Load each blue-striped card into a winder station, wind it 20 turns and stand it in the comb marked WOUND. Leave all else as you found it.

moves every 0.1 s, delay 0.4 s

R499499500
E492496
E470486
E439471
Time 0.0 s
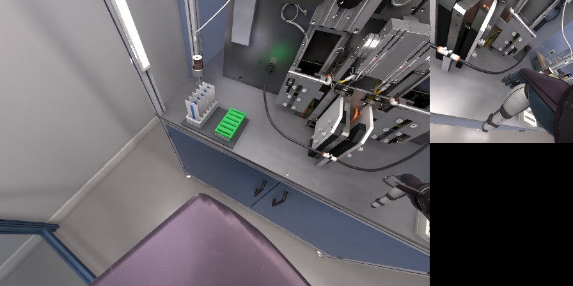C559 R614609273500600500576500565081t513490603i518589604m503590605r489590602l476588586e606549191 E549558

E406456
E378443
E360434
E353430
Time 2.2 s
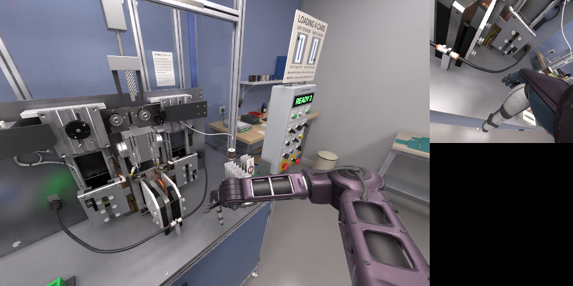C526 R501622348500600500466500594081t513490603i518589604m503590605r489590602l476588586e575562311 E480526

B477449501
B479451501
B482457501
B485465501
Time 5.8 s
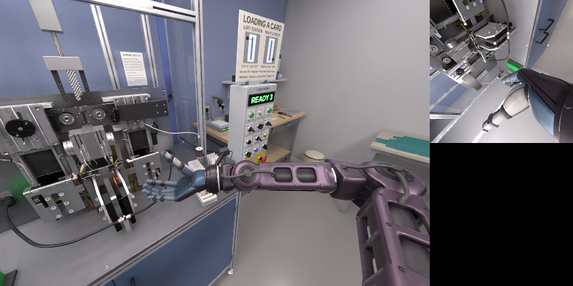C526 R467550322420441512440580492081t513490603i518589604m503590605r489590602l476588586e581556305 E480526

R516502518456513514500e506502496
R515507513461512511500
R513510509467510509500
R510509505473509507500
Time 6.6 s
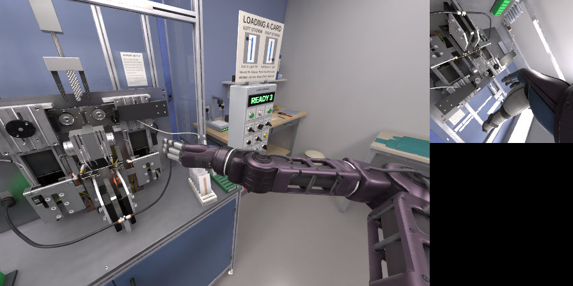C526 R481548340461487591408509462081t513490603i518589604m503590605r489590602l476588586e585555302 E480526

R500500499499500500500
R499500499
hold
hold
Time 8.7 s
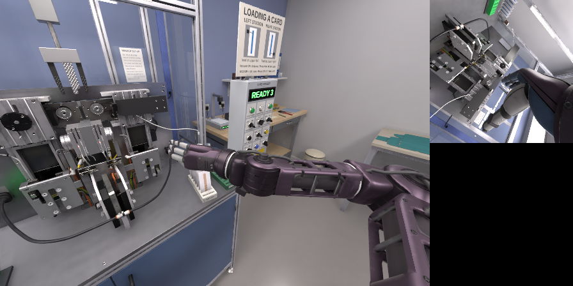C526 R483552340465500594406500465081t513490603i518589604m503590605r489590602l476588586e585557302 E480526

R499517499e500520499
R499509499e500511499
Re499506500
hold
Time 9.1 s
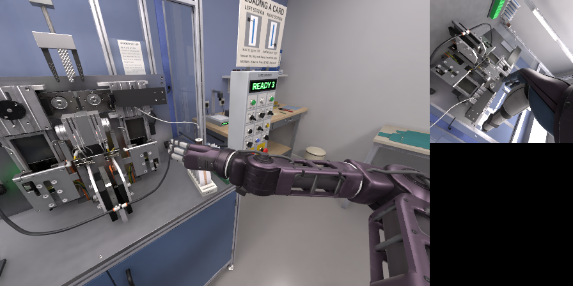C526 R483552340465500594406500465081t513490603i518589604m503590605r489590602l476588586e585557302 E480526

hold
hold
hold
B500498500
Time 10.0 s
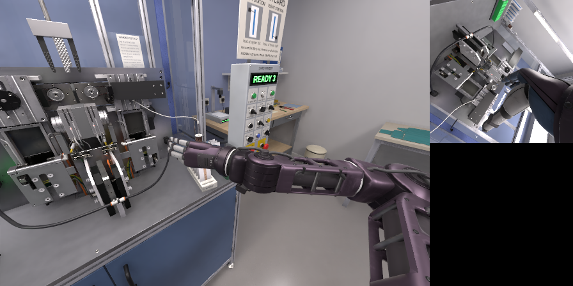C526 R483550340465500594406500465081t513490603i518589604m503590605r489590602l476588586e585555302 E480526

B504469508
B504464509
B504460511
B505456512
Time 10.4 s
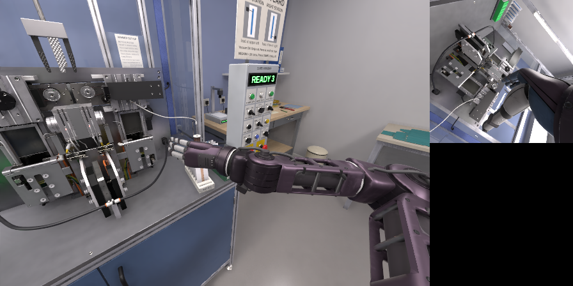C526 R483550340465500594406500465081t513490603i518589604m503590605r489590602l476588586e587555303 E480526

B506453512
B506450513
B506446514
B506443515
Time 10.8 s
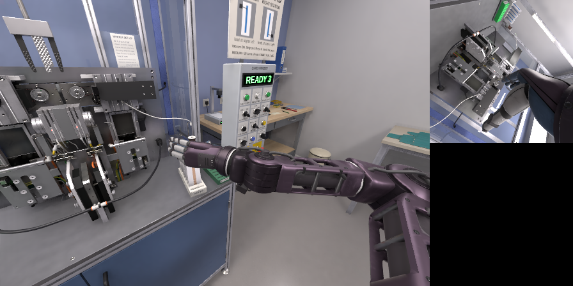C526 R483550340465500594406500465081t513490603i518589604m503590605r489590602l476588586e587555304 E480526

B507441515
B507440516
B507439516
B508436517
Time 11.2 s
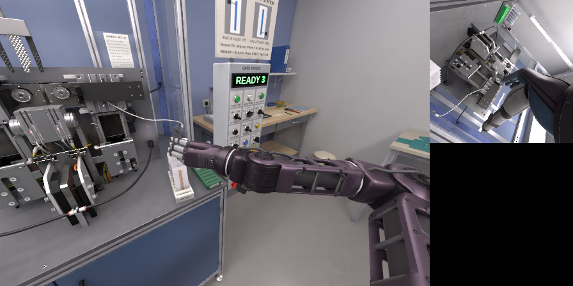C526 R483550340465500594406500465081t513490603i518589604m503590605r489590602l476588586e588555304 E480526

B508435517
B508435517
B508436517
B507437517
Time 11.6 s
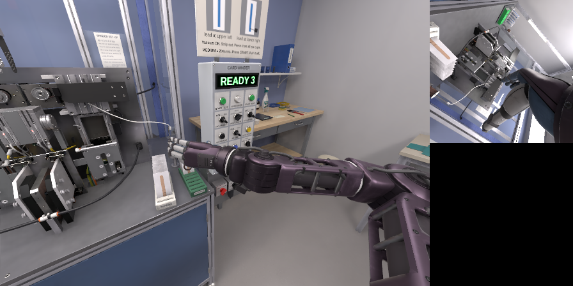C526 R483550340465500594406500465081t513490603i518589604m503590605r489590602l476588586e588555304 E480526

B507438516
B507439516
B507440516
B507443515
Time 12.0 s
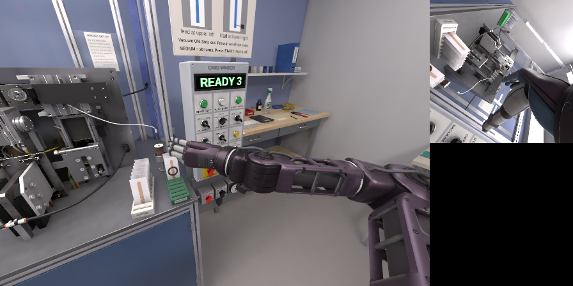C526 R483550340465500594406500465081t513490603i518589604m503590605r489590602l476588586e587555304 E480526

B507446514
B506448513
B505453512
B505456512
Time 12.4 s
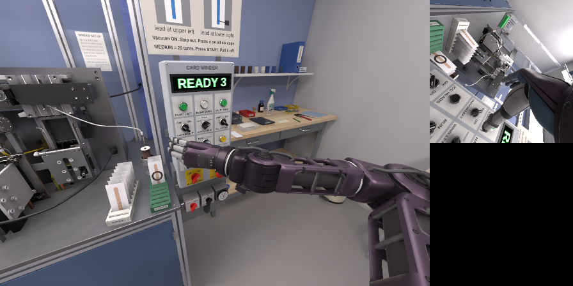C526 R483550340465500594406500465081t513490603i518589604m503590605r489590602l476588586e587555304 E480526

B505460511
B504463510
B503468508
B503473507
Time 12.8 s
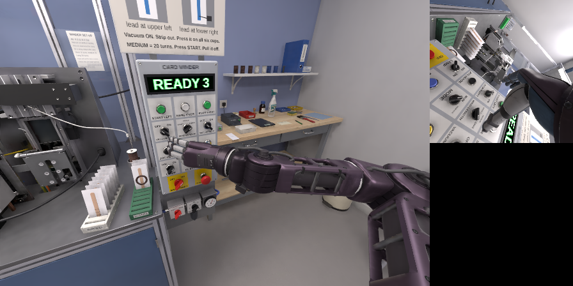C526 R482550340465500594406500465081t513490603i518589604m503590605r489590602l476588586e586555303 E480526

B503477506
B502482505
B501488503
B501493502
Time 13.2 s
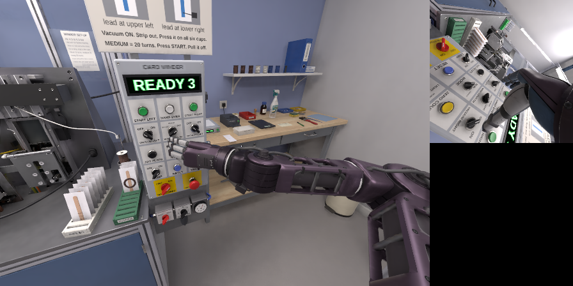C526 R482550340465500594406500465081t513490603i518589604m503590605r489590602l476588586e585555303 E480526

hold
hold
hold
hold
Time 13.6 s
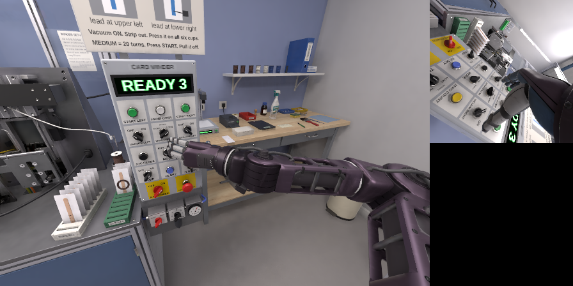C526 R482550340465500594406500465081t513490603i518589604m503590605r489590602l476588586e584555302 E480526

hold
hold
hold
hold
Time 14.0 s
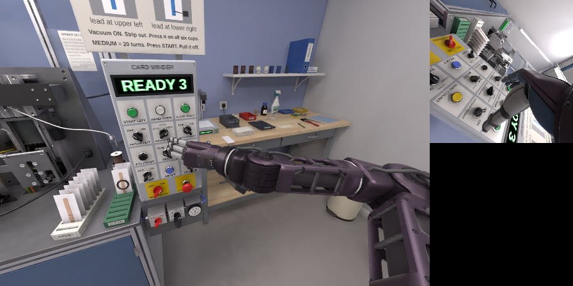C526 R483550340465500594406500465081t513490603i518589604m503590605r489590602l476588586e585555302 E480526

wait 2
R499499501501500496500t500502501i500498501m500498500r500498500l500498501
R498498503503500492500t500512501i500488501m500488500r500488500l500491504
R498498504504500489500t500511501m500488500r500488500
R498498505505500487500t500513500i500489500m500488500r500489500
R498498507505500485500t500511500i500490500m500488500r500488500l501489503
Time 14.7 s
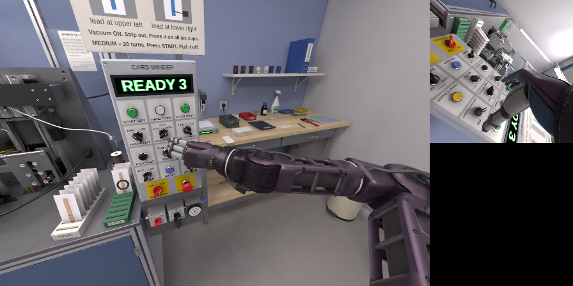C526 R483550340465500594406500465081t513490603i518589604m503590605r489590602l476588586e585555302 E480526

R498498507505500485500t500512500i500488500m500488500r500488500l501481502
R498498507506500485500t500513500i500489500m500488500r500488500
R498498506506500485500t500508500i500492500m500492500l500496500
R498497506505501485500t501510498i500495499m500497499r500495500l500499500
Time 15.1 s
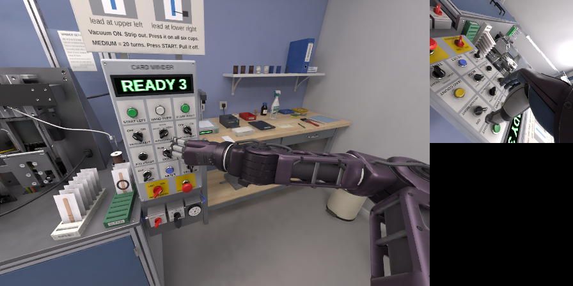C526 R482550343465500594408517466059t513504605i518575605m503576605r490576602l476579590e584549302 E480526

R498497506505501485500t500502500i500496500m500496500r500496500l500499500
R498498507505500485500t500501500i500498500m500499500l500497500
R499498507505500485500t501516496i500490498m500494499r500498500
R498498506505500486500t500501500i500499500m500498500e491482498
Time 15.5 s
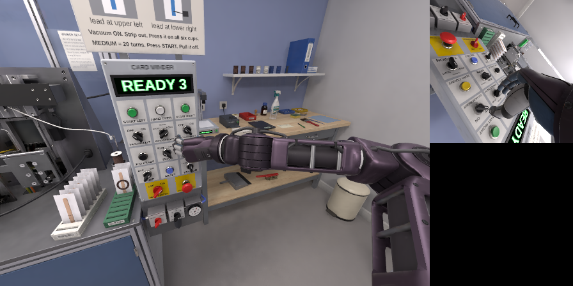C526 R482549346465500594414539468033t513517605i518562606m503562605r490563602l477563592e581541302 E480526

R498497506505501486500t501512497i500493498m500496499
R498498505504501488500t499492502i500504501m500501501
R499498503503500491500
R499499502502500495500t499492502
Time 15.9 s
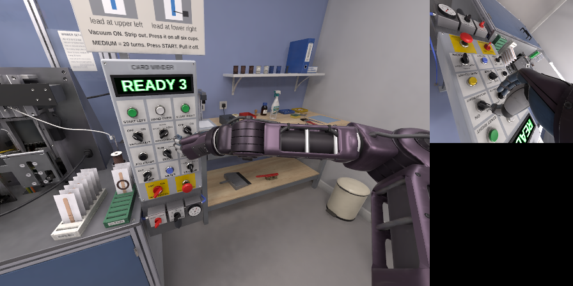C526 R482548349465500594424558472017t513527603i518555604m503558605r490559602l477561592e577535301 E480526

R499499500
hold
hold
hold
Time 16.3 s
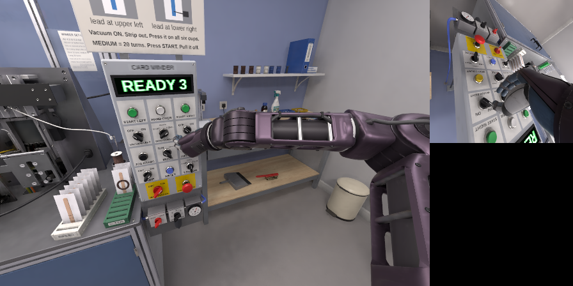C526 R482548351466500594433570475024t513522604i518558605m503558605r490559602l477561592e575530301 E480526

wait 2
R496501507
R493501515
R492502519
R492502519
R493500517
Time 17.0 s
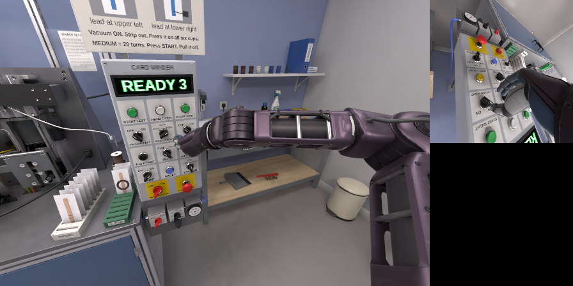C526 R481548351466500594433571476026t512520605i518558605m503558605r490559602l477561592e574530302 E480526

R494499514
R496500508
hold
hold
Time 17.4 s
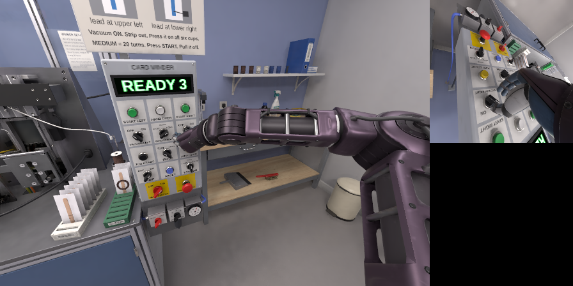C526 R479548358466500594433571476026t512520605i518558605m503558605r490559602l477561592e571531304 E480526

hold
hold
R499499499t500506500i500495500m500495500r500495500l500495500
hold
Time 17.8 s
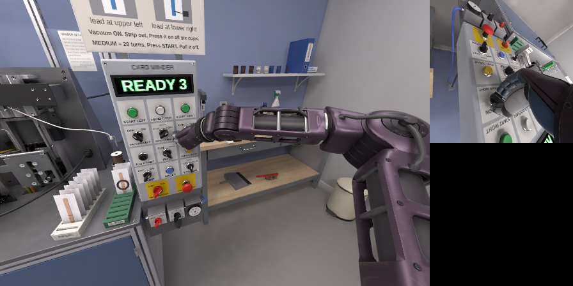C526 R477549362466500594433571476026t512520605i518558605m503558605r490559602l477561592e568531305 E480526

Rt500506500i500495500m500494500r500494500l500495500
Rt500505500i500495500m500494500r500494500l500495500
Rt500505500i500495500m500494500r500494500l500495500
Rt500505500i500495500m500494500r500494500l500495500
Rt500505500i500494500m500494500r500494500l500495500
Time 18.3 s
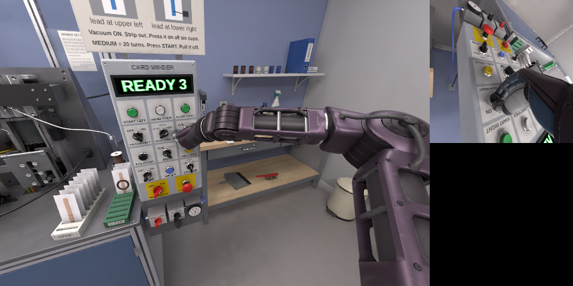C526 R477548362466500594433571476015t513526605i518554605m503554606r490554602l477556592e568531305 E480526

Rt500501500i500494500m500499500r500494500l500495500
Rt500503499i500498499m500498499r500494500l500493500
Rt501510497i500496498m500496498
Rt502517494i499493497m500494497
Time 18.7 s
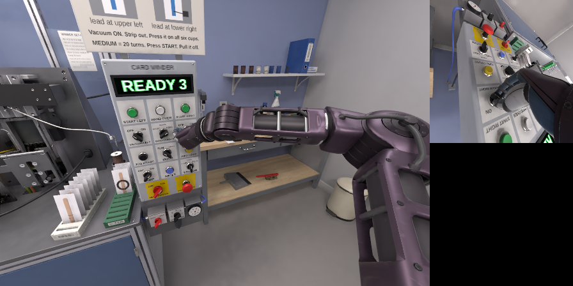C526 R477548362466500594433571476006t513530605i518548606m503548606r490547603l477550592e568531305 E480526

Rt502520492i499490496m500493497
R499500499500500502500
R499500499497500510500i499489496m501492497l500499500
R499499499493500520500
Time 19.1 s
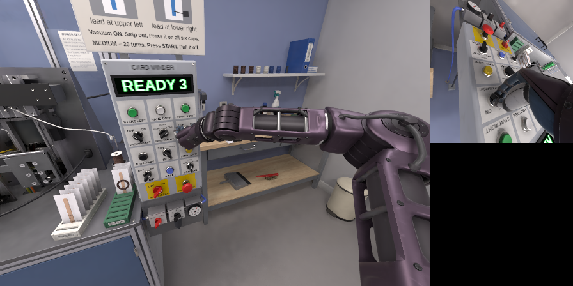C526 R477548362466500594433571476004t513531605i518547606m503548606r489541603l477543592e568531305 E480526

R499499499489499528500m501492496
R499499499488499533500
R499499499487500536500
R498499499487500536500
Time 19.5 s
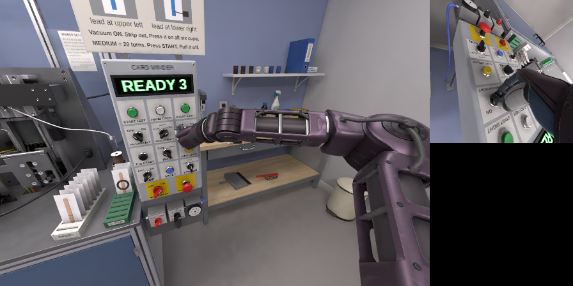C526 R477548362466500594425560473003t512532605i517547605m503548606r490541603l477542592e571535306 E480526

R498499499488500535500
R498499498488500535500
R498499498488500536500
R498499498488500536500t504519492i500492496
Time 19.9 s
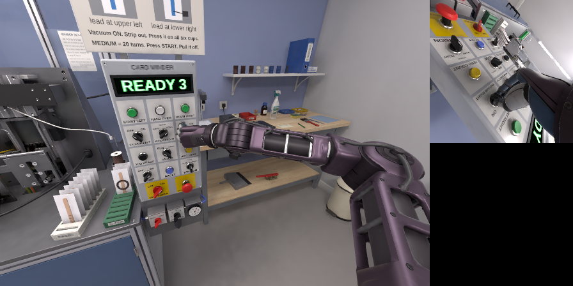C526 R477548362465500594407514466003t512531605i517546605m503548606r490541603l477542592e575551308 E480526

R498499498487500536500
R499499499487500536500
R499499499489500531500
R499500499492501525500
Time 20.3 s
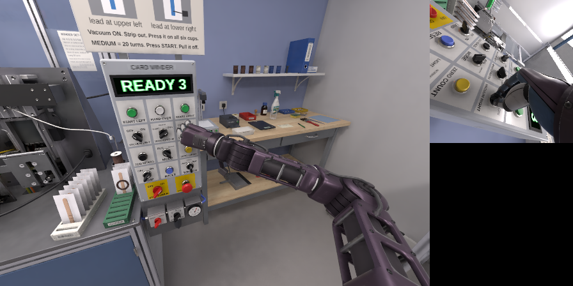C526 R477548362465500594413464468003t511531605i517545605m503548606r490541603l477542592e573576310 E480526

R499500499495501515500
hold
hold
hold
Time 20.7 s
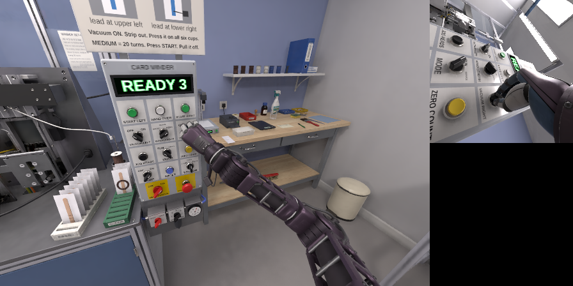C526 R478548362465500594436427477003t512532604i517547605m503548606r490541603l477542592e561600307 E480526

Rt502509497i500495498m500495498
Rt500499500i500499500m500499500
Rt500498500i500502500m500502500r500502500l500502500
Rt500496500i500504500m500504500r500505500l500505500
Rt501490500i500511500m500510500r500516500l500514500
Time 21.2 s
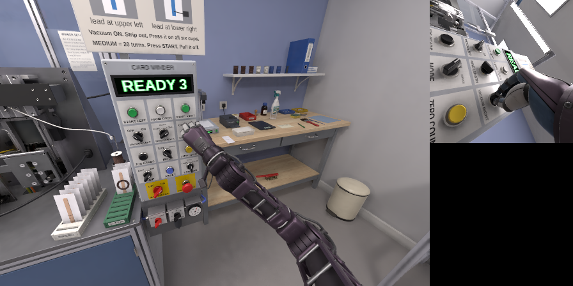C526 R477548362466500594440423478005t512530605i517548605m503549606r490541603l477542592e559603307 E480526

Rm500510499l500517500
Rm500506499r500509499
Ri500502500r500506500
Rr500503500
hold
R501499493
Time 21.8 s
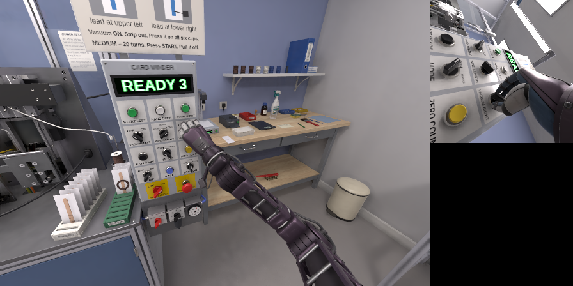C526 R477549362466500594440423478024t512521605i517558605m503558605r489555602l477557592e558603307 E480526

R505499484
R507499478
R507500477
R505500482
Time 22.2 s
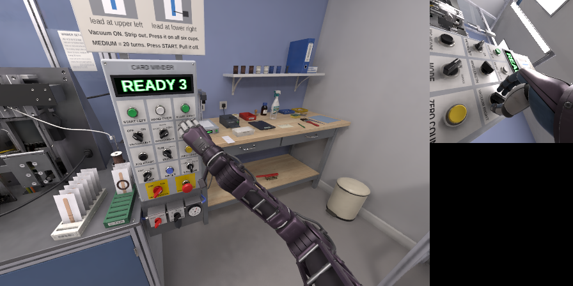C526 R477548362466500594440423478026t513520605i517558605m503559605r489559602l477561592e559603306 E480526

hold
hold
hold
hold
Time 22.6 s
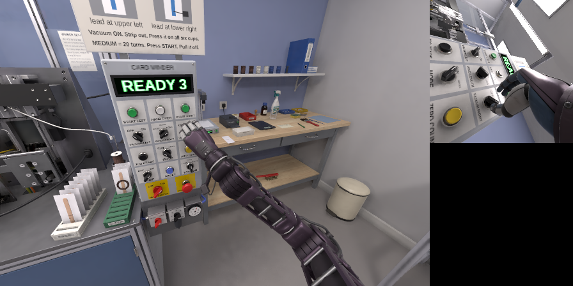C526 R480549354466500594440423478027t513519605i517558605m503559605r489559602l477561592e562604304 E480526

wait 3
R490499495500500501500
R479499490499500502500
R468499486499500504500e466510506
R464500485499500504500e460512504
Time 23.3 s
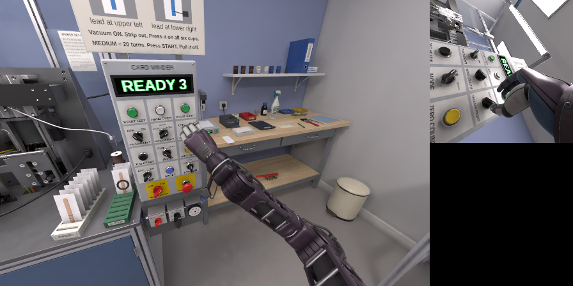C526 R481549353466500594440423478027t513519605i517558605m503559605r489559602l477561592e563605304 E480526

R468500486499500504500e462512501
R475499489499500503500
R486499493
hold
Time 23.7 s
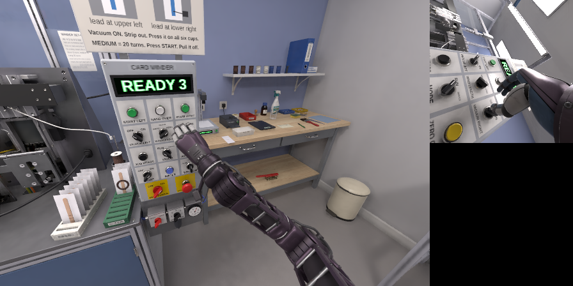C526 R472548350466500594443420479027t513519605i517558605m503559605r489559602l477561592e551608306 E480526

hold
hold
hold
hold
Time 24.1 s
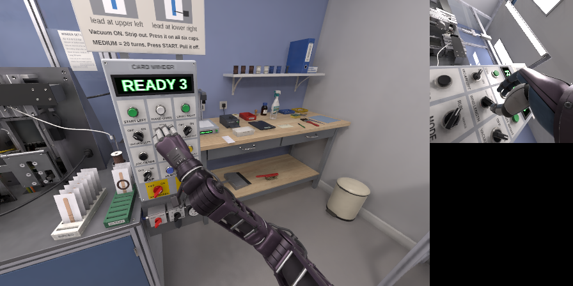C526 R464548346466500594446418480027t513519605i517558605m503559605r489559602l477561592e542610306 E480526

hold
R497500505
R494500512
R493499516
R493499516
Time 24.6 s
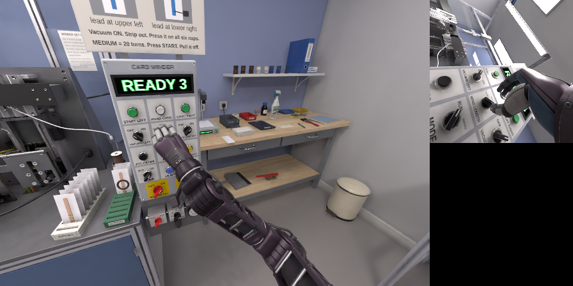C526 R464548346466500594446418480027t513519605i517558605m503559605r489559602l477561592e542610306 E480526

R494499514
R494500511
R496500506
hold
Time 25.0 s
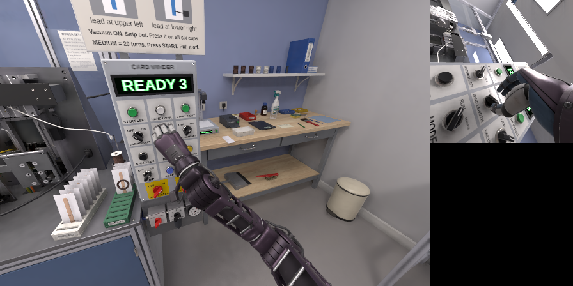C526 R462548351466500594446418480027t513519605i517558605m503559605r489559602l477561592e541610306 E480526

hold
hold
hold
Rt500506500i500495500m500495500r500495500l500495500
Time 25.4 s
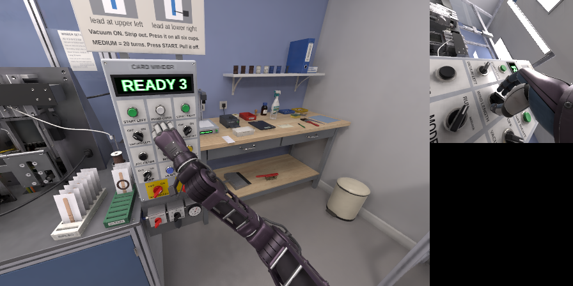C526 R460548355466500594446418480027t513519605i517558605m503559605r489559602l477561592e539609307 E480526

hold
Rt500506500i500495500m500495500r500495500l500495500
Rt500505500i500495500m500495500r500494500l500494500
Rt500504500i500495500m500495500r500495500l500494500
R499499499t500505500i500494500m500495500r500494500l500494500
Rt500505500i500494500m500495500r500494500l500494500
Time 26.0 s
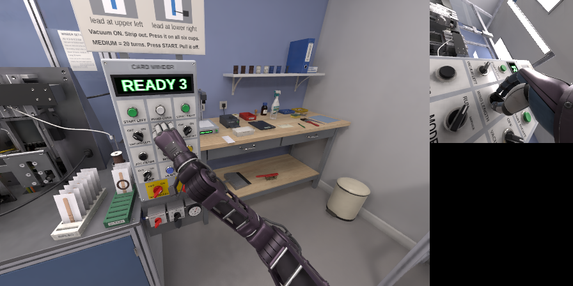C526 R460548355466500594446418480016t513525605i517554605m503554605r489554602l477556592e539609307 E480526

Rt500505500i500494500m500495500r500494500l500494500
Rt500501500i500498500m500499500r500495500l500495500
Rt500508497i500495498m501499499
Rt501515494i499492496m501497498
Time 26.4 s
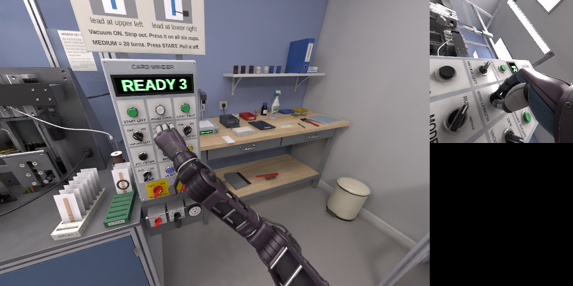C526 R460548356466500594446418480006t513530605i518548606m503548605r489547603l476548592e539609307 E480526

Rt502520492i499489495m500495497
R499500499500500499500t502518493
R499499498503500492500m500494498r500499500l501499500
R499499498506500484500
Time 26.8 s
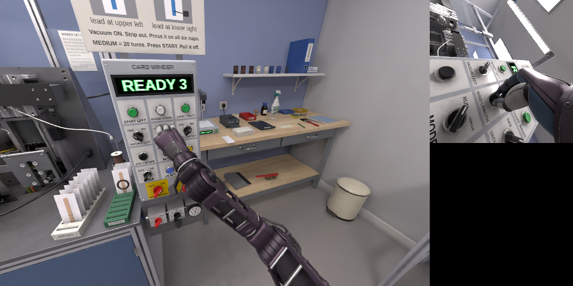C526 R460548356466500594446418480003t513531604i517547606m504548605r489542603l476543592e539609307 E480526

R499499498509500476500t502518493i500488496m501495498
R499499498511499471500
R499500498511499468500
R498500499511500468500t499518492i498487494m500498499
R498500499511500468500
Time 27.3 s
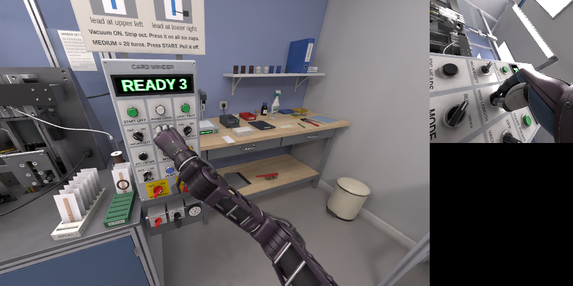C526 R460548355466500594435428476003t514531605i517547606m503546605r489541603l477543592e547599312 E480526

R499500499511500469500
R499500499509500473500
R499500498507500479500
R499500498504500488500
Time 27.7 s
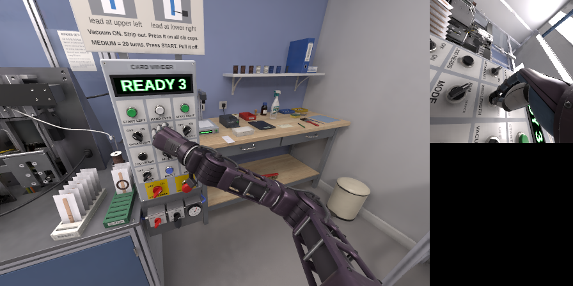C526 R460548355466499594412465468003t514531605i518547606m504546605r489541603l477542592e558576317 E480526

R499499499501500495500
hold
hold
Rt499517493
